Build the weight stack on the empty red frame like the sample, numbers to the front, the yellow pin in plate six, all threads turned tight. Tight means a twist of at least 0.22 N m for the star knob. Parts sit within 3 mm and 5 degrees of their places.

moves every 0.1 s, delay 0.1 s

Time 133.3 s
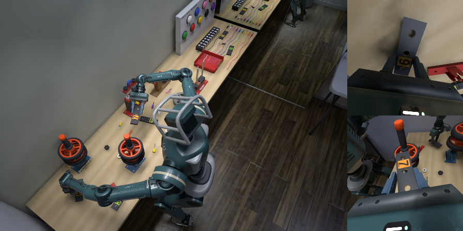C554 R440800467487553417401501516044e518786537 L349875368500600499598500522044e414794339

L500503500
L500503500501499500500
L500503501
L501503501
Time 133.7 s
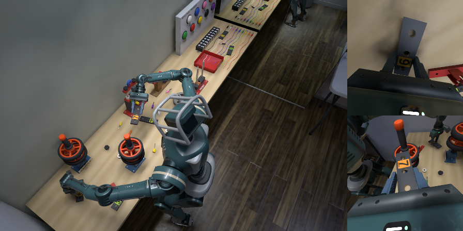C554 R440800467487553417401501516044e518786537 L349877368500600500597500523044e414796340

L501503500
L500504500
L499504500
L500503501
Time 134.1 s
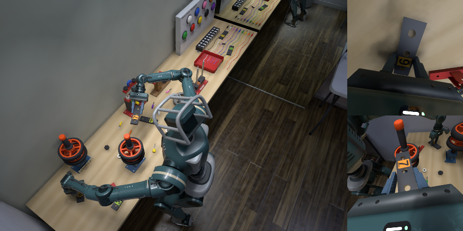C554 R440800467487553417401501516044e518786537 L349879368500600500597500523044e414798341

L500498500
L501498500
hold
hold
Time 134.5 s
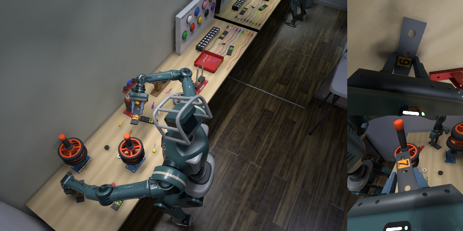C554 R440801467487553417401501516044e518786537 L349879368500600500597500523044e414798341

hold
hold
L500498500500500500518
L500499500
L501500500500501499517
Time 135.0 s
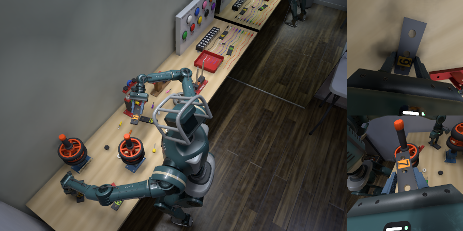C554 R440800467486553417401501516044e518786537 L349879368500600500597500523058e414797341

hold
L500500499500500500500
L500499500504499501500
L500498500508500502500
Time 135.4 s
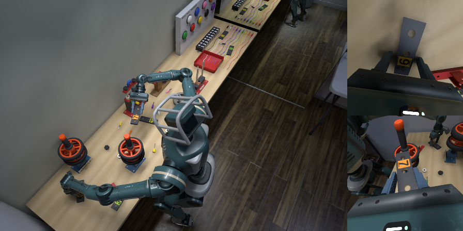C554 R440800467486553417401501516044e518786537 L349879368500600501598500522066e414798341

L500497501514500503500
L500496502519500503500
L500495502522500504500
L500495502524500505500
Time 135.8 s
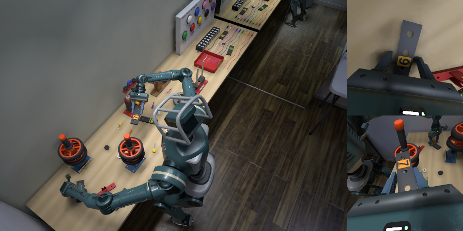C554 R440800467486553417401501516044e518786537 L349878369495597524598499522066e416798331

L500497502524500505500
L499498502524500505500
L499499503525500505500
L500500502525500505500
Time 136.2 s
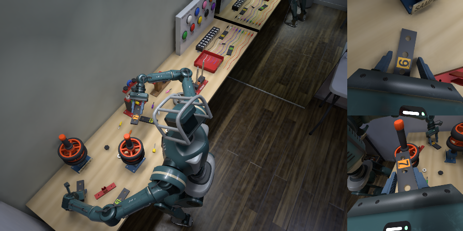C554 R440800467486553417401501516044e518786537 L349876370487578561598499522066e423807317

L500501501522500505500
L499501501519500504500
L499501502514500503500
L500501501509501502500
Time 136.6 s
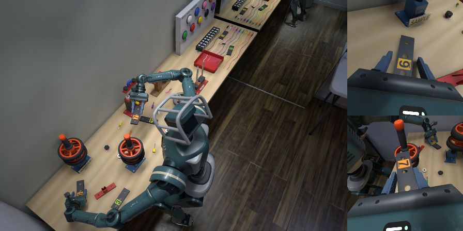C554 R440800467486553417401501516044e518786537 L349877370482557580598499522066e427816317

hold
L501501501501500500500
hold
hold
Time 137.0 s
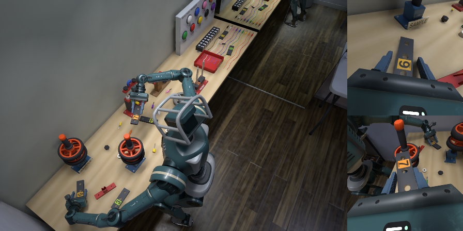C554 R440800467486553417401501516044e518786537 L349877370482554582598499521066e427818318

L500500499500500500463e502504501
Le502506501
L500501500
hold
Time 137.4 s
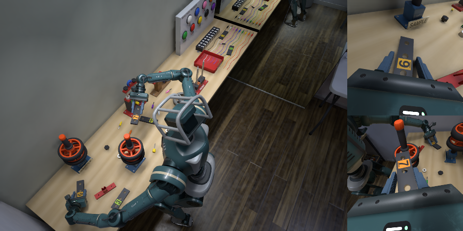C554 R440800467487553417401501516044e518786537 L349877370482554582598499521053e427819318

hold
L500500500500500500490
L500500500500500500490
L500499500500500500490
L501492500
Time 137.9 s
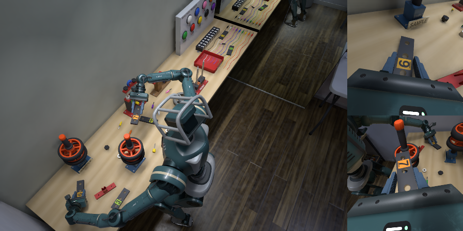C554 R440800467486553417401501516044e518786537 L349878370482554582598500522044e428819318

L501484500
L501475501501501500500
L503469502
L508463505501503501500
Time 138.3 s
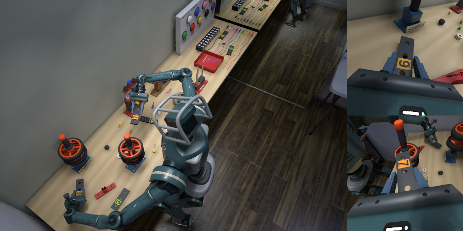C554 R440800467487553417401501516044e518786537 L349869371483555582598499521044e429815313

L514460509501504501500
L519458513501505500500
L522456515501506500500
L524456516501506500500
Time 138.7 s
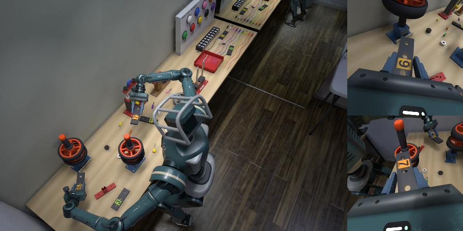C554 R440800467487553417401501516044e518786537 L357851376489554583599499513044e432808304

L524457517501506500500
L524457518501507501500
L525458519501507500500
L525458520500507500500
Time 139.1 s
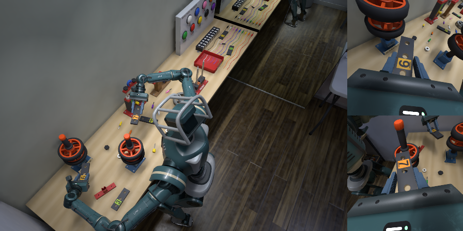C554 R440800467487553417401501516044e518786537 L367833385497554584600500504044e433801300

L525459520500507500500
L524459520501506500500
L525459520501506500500
L525459521501507501500
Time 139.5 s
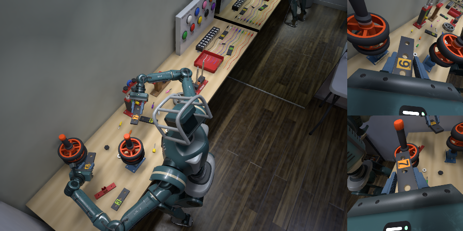C554 R440800467487553417401501516044e518786537 L376817393504554584600499495044e433798300

L525460522501507500500
L524460522501506500500
L524460521501506500500e491484510
L524461521501506500500
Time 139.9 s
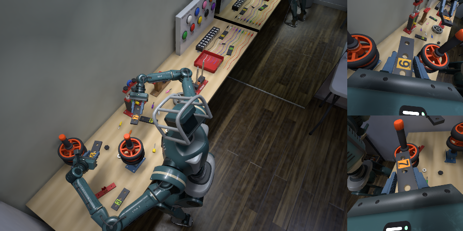C554 R440801467487553417401501516044e518786537 L388798404513554583599500484044e428791305

L522463520500505500500
L519468517501504500500
L516474514501503500500
L511481510501502500500
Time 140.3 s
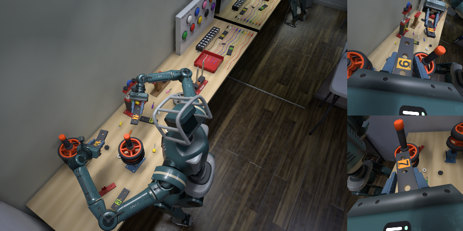C554 R440800467487553417401501516044e517787537 L397784412519554582598500478044e424785310

L507487506
L503493503501501500500
L501497500
hold
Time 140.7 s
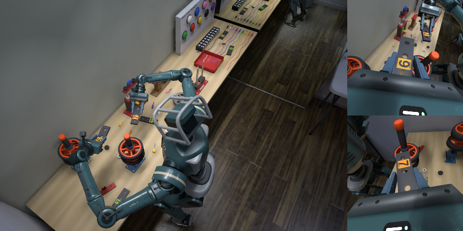C554 R440800467487553417401501516044e517787537 L398781414520553582597500476044e423784312

hold
hold
B500499500
B499497499
B498495499
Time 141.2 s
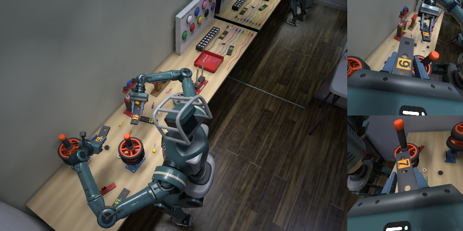C554 R440800467487553417401501516044e518787537 L398781414520553582597500476044e424784312

B498492498
B497490498
B496488497
B496486497
